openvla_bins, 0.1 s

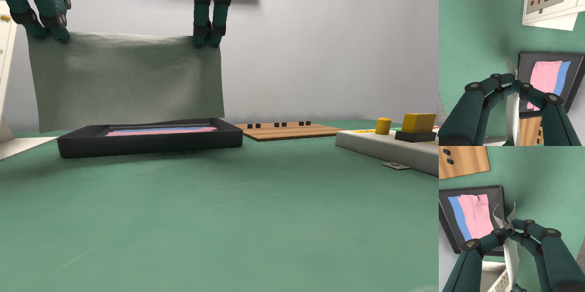R -19 -152 287, -4 93 36, 23 36 -90, 0, tips 0 -7 141, 12 7 143, -12 2 145. L -201 -139 243, -4 93 37, -24 -37 90, 0, tips 0 8 141, 12 -5 143, -12 -1 144. Base. Head -14 14. Camera 102, 0 -97 -25

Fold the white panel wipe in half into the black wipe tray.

128 125 139 132 129 129 0 128 128 128 128 128 128 128 128 128 127 125 139 132 128 129 1 128 128 128 128 128 128 128 128 128 128 128 128 128 128
